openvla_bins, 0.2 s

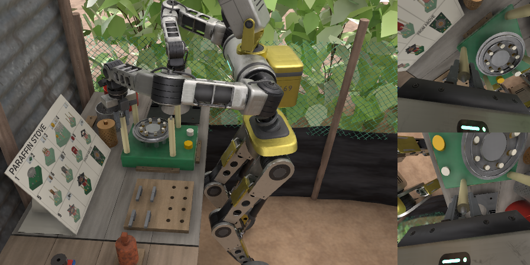R -85 -132 1438, -1 80 61, -100 0 -1, 22. L -273 -35 1307, 0 80 60, 82 -35 46, 22. Base. Camera 947, 0 -80 -60

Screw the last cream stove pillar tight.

128 128 128 128 193 178 37 128 127 128 128 192 176 37 128 128 128
